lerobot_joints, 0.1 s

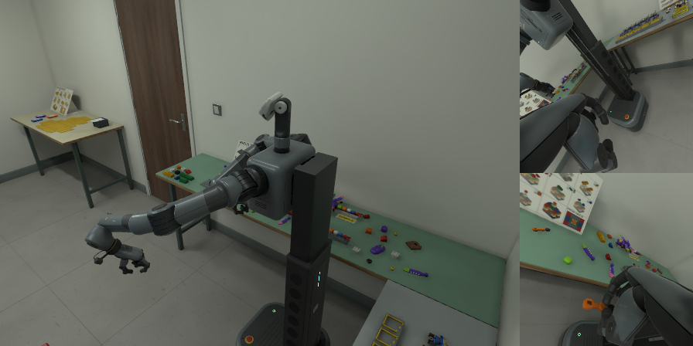R joints 70 33 -94 94 -97 102 16, 349 -85 900, 0 -1 -100, -46 -89 0, 0, tips 18 33 107, 24 50 109, 6 45 63, -14 43 56. L joints 33 82 -53 72 121 -94 -135, 395 522 924, -1 -2 -100, 59 81 -2, 13, tips 17 -26 108, 26 -67 109, 6 -44 74, -13 -40 67. Torso joints 757. Base. Camera -601 986 1889, 54 -70 -46, -79 -61 0
{"right_j1.pos": 69.8, "right_j2.pos": 32.8, "right_j3.pos": -93.6, "right_j4.pos": 94.1, "right_j5.pos": -97.1, "right_j6.pos": 101.7, "right_j7.pos": 15.6, "right_grip.pos": 0, "right_thumb_x.pos": 17.6, "right_thumb_y.pos": 32.9, "right_thumb_z.pos": 107.3, "right_index_x.pos": 24.2, "right_index_y.pos": 49.8, "right_index_z.pos": 108.6, "right_middle_x.pos": 5.6, "right_middle_y.pos": 44.9, "right_middle_z.pos": 63.0, "right_ring_x.pos": -13.6, "right_ring_y.pos": 43.1, "right_ring_z.pos": 56.0, "left_j1.pos": 32.9, "left_j2.pos": 81.7, "left_j3.pos": -53.3, "left_j4.pos": 72.1, "left_j5.pos": 120.8, "left_j6.pos": -94.3, "left_j7.pos": -134.6, "left_grip.pos": 14, "left_thumb_x.pos": 17.1, "left_thumb_y.pos": -25.6, "left_thumb_z.pos": 107.7, "left_index_x.pos": 25.8, "left_index_y.pos": -67.2, "left_index_z.pos": 108.7, "left_middle_x.pos": 5.6, "left_middle_y.pos": -43.6, "left_middle_z.pos": 74.5, "left_ring_x.pos": -13.1, "left_ring_y.pos": -40.2, "left_ring_z.pos": 66.8, "t1.pos": 757.2, "forward.pos": 0.0, "left.pos": 0.0, "turn_left.pos": 0.0}

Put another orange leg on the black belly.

{"right_j1.pos": 69.8, "right_j2.pos": 32.9, "right_j3.pos": -93.6, "right_j4.pos": 94.1, "right_j5.pos": -97.1, "right_j6.pos": 101.7, "right_j7.pos": 15.5, "right_grip.pos": 0, "right_thumb_x.pos": 19.8, "right_thumb_y.pos": 40.4, "right_thumb_z.pos": 104.1, "right_index_x.pos": 23.3, "right_index_y.pos": 42.6, "right_index_z.pos": 104.0, "right_middle_x.pos": 5.6, "right_middle_y.pos": 45.0, "right_middle_z.pos": 63.0, "right_ring_x.pos": -13.3, "right_ring_y.pos": 42.3, "right_ring_z.pos": 56.3, "left_j1.pos": 33.0, "left_j2.pos": 81.7, "left_j3.pos": -53.3, "left_j4.pos": 72.2, "left_j5.pos": 120.8, "left_j6.pos": -94.3, "left_j7.pos": -134.4, "left_grip.pos": 14, "left_thumb_x.pos": 17.2, "left_thumb_y.pos": -25.0, "left_thumb_z.pos": 108.2, "left_index_x.pos": 25.4, "left_index_y.pos": -67.1, "left_index_z.pos": 108.5, "left_middle_x.pos": 5.6, "left_middle_y.pos": -43.7, "left_middle_z.pos": 73.9, "left_ring_x.pos": -13.1, "left_ring_y.pos": -40.2, "left_ring_z.pos": 66.9, "t1.pos": 757.3, "forward.pos": 0.4, "left.pos": 0.0, "turn_left.pos": -0.6}
